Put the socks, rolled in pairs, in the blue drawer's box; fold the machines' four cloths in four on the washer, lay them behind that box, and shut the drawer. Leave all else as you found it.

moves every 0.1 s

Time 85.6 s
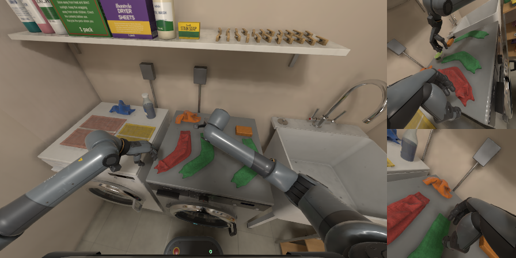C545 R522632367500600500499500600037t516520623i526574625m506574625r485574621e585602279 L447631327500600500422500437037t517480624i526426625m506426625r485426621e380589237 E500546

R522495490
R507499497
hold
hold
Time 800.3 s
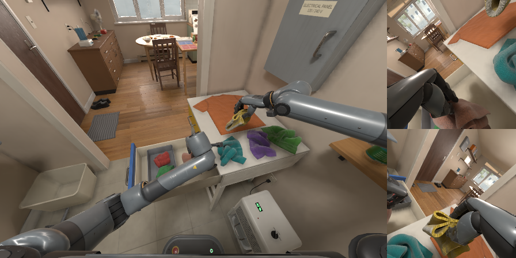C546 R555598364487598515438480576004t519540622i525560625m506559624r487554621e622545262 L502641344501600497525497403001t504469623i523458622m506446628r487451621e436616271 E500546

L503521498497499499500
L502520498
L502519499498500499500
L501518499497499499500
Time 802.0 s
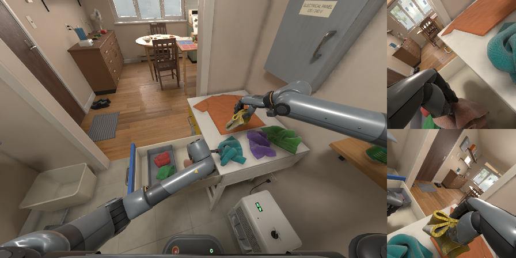C546 R555598364487598515438480576004t519540622i525560625m506559624r487554621e622545262 L503653343502600492525492404001t504469623i523458622m506446627r487451621e437617268 E500546

hold
hold
hold
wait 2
L499506502498500500500
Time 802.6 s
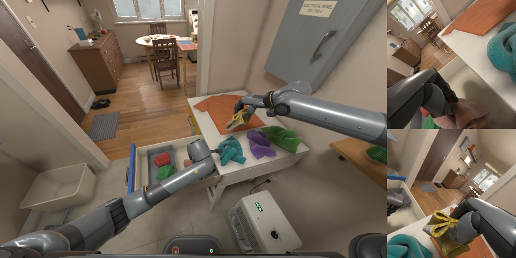C546 R555598364487598515438480576004t519540622i525560625m506559624r487554621e622545262 L503653343502600492525492404001t504469623i523458622m506446627r487451621e437617268 E500546

L498512505497500499500
L498514507496499499500e496495509
L498514507496499499500e493492514
L497513508496500499500e497494510
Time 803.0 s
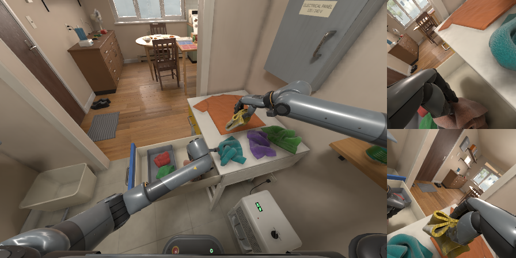C546 R555598364487598515438480576004t519540622i525560625m506559624r487554621e622545262 L502659346503599487526486404001t504469623i523458622m506447627r487451621e436615272 E500546

L498512508496500498500e502496506
L498512509495500499500
L498512510495500499500
L497512510496500498500
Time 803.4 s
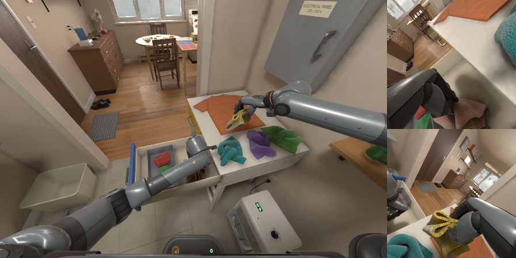C546 R555598364487598515438480576004t519540622i525560625m506559624r487554621e622545262 L501665350505598480525479405001t504470624i523458622m506447627r487452621e437614275 E500546

L497513510496500498500e500494510
L497513510495499499500e499490515
L496514510495499499500e502491513
L497514509495500498500
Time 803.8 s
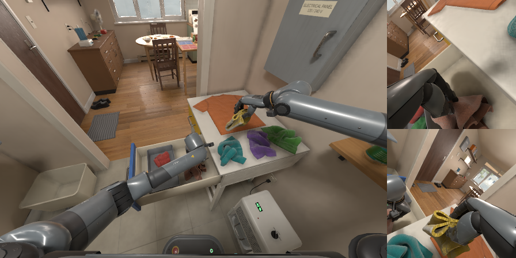C546 R555598364487598515438480576004t519540622i525560625m506559624r487554621e622545262 L500671354507596473525472407001t504470624i523458622m506447627r487452621e438610280 E500546

L498514509494500498500
L498515509494500499500
L497515509495500499500
L498515508495500498500
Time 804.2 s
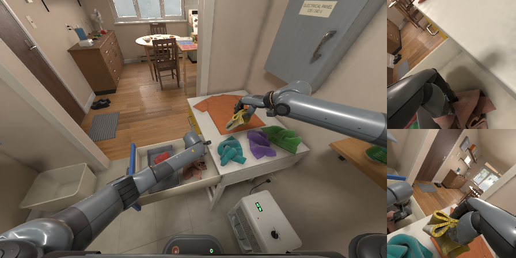C546 R555598364487598515438480576004t519540622i525560625m506559624r487554621e622545262 L499677357509593464524463410001t505470624i523458622m506447627r487452621e443608283 E500546

L498514507495499498500
L498514506495499499500
L498514506496500499500
L498515506496500499500
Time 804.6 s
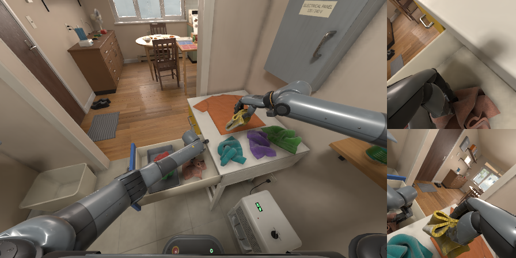C546 R555598364487598515438480576004t519540622i525560625m506559624r487554621e622545262 L499684360511590458523456413001t505470624i523458622m506447627r487452621e449605286 E500546

L498514506495500499500
L499508504
hold
hold
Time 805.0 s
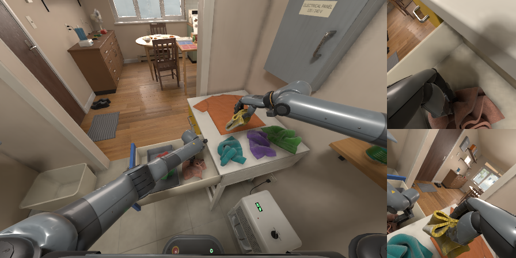C546 R555598364487598515438480576004t519540622i525560625m506559624r487554621e622545262 L498687362512588453522452415001t505470624i523458622m506447627r487452621e455601289 E500546

hold
hold
hold
hold
L498496503502499501500
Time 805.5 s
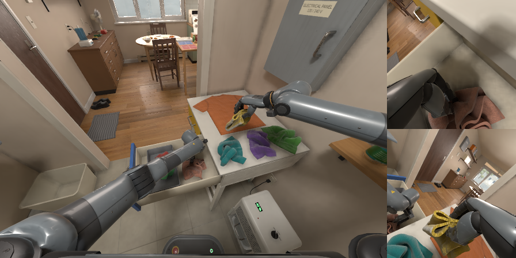C546 R555598364487598515438480576004t519540622i525560625m506559624r487554621e622545262 L498687362512588454523452415001t505470624i523458622m506447627r487452621e455601289 E500546

L498492506505498501500
L498490507506497502500
L497489507506497502500
L498489508507498502500
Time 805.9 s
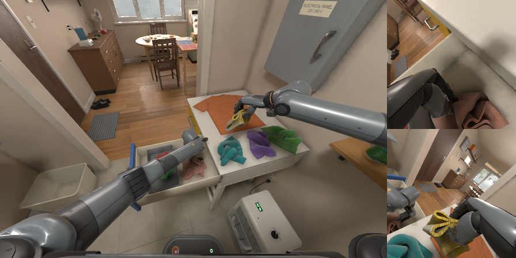C546 R555598364487598515438480576004t519540622i525560625m506559624r487554621e622545262 L497683365511592462527460412001t505470624i523458622m506447627r487452621e451603288 E500546

L498491508506498502500
L498493508506497502500
L498494509506497502500
L498495509506497502500
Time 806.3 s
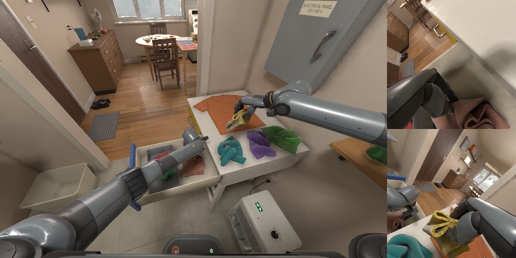C546 R555598364487598515438480576004t519540622i525560625m506559624r487554621e622545262 L496680370510596472532470410001t505469624i523457622m506447628r487452621e449604287 E500546

L497495510506496502500
L497497510506496502500
L497498510507497503500
L497500510507497503500
